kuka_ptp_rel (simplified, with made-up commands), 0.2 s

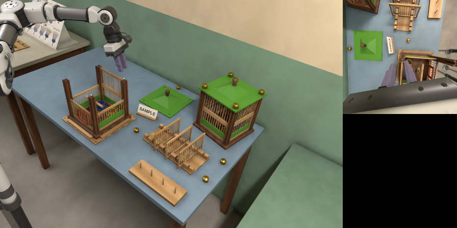R joints -52 104 84 108 71 78 18, 725 -82 289, 7 -25 -97, -96 -28 0, 24. Torso joints 675. Base. Camera 14 -886 889, 63 46 -63, 63 -77 7

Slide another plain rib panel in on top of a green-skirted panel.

PTP_REL {A1 5.98, A2 2.11, A3 3.85, A4 0.86, A5 3.83, A6 -4.53, A7 -17.65}
